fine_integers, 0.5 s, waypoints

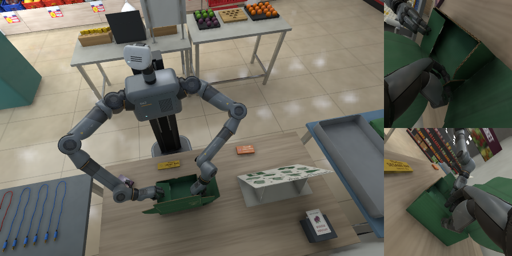R 524 -123 856, 22 37 -90, -3 93 38, 28, tips 17 27 122, 26 74 124, 6 70 123, -13 40 61. L 584 114 827, 42 15 -89, -4 99 15, 0, tips 17 -35 108, 24 -50 108, 6 -45 63, -14 -43 56. Base. Camera 846 37 1975, -54 12 -83, 26 96 -4
52363,-12278,85637,230,28622,5663,2796,1722,2747,12221,2598,7371,12424,560,7017,12326,-1324,4044,6128,58398,11369,82736,-132,26964,2161,0,1668,-3476,10792,2421,-5006,10816,560,-4479,6307,-1357,-4296,5629,0,0,0

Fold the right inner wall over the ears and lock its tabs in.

52567,-12309,83981,611,29158,2068,2421,1694,2900,12223,2598,7166,12422,560,6836,12344,-1327,4085,6274,58358,11215,82595,-21,26981,2240,0,2019,-5400,9886,2322,-3215,9265,560,-4469,6305,-1342,-4259,5662,3,1,3
